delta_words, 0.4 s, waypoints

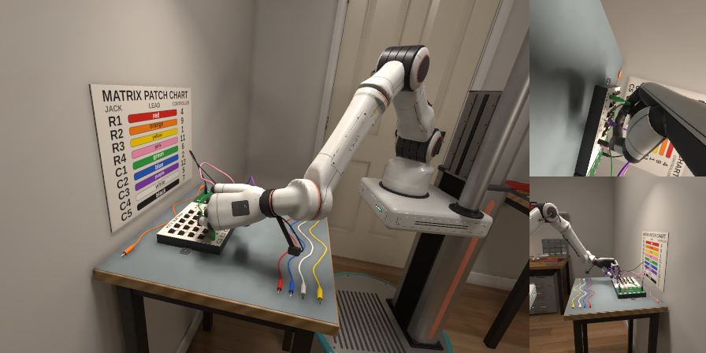R -101 350 607, -36 46 81, -91 0 -41, 0, tips 24 53 155, 26 77 157, 9 64 88, -14 62 79, -31 60 72. Base. Camera 413, 3 34 94, 100 -9 0

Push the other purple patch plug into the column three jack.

R right 8 down 4 near 7t504524486i505476484m500500500r500500500l501501499 B500500500
